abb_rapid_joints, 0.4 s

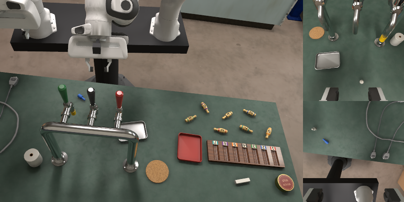R joints 5 -3 5 105 0 78 10, 600 -261 387, 0 0 -100, 0 -100 0, 80. L joints 11 12 23 116 -68 28 87, 628 -1 265, 72 -2 -70, -1 -100 1, 39. Camera 1227 52 943, -55 15 -82, 9 99 11
T_ROB_R: MoveAbsJ [5.0,-2.6,5.3,104.6,0.2,78.0,10.2], vmax, fine, tool0;
T_ROB_R: g_MoveTo 80.0;
T_ROB_L: MoveAbsJ [11.1,11.6,23.4,115.8,-68.4,28.3,87.4], vmax, fine, tool0;
T_ROB_L: g_MoveTo 38.7;

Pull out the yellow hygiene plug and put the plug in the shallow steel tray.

T_ROB_R: MoveAbsJ [5.0,-2.6,5.3,104.5,0.2,78.1,10.2], vmax, fine, tool0;
T_ROB_L: MoveAbsJ [19.1,25.5,19.0,101.9,-103.6,29.7,112.7], vmax, fine, tool0;
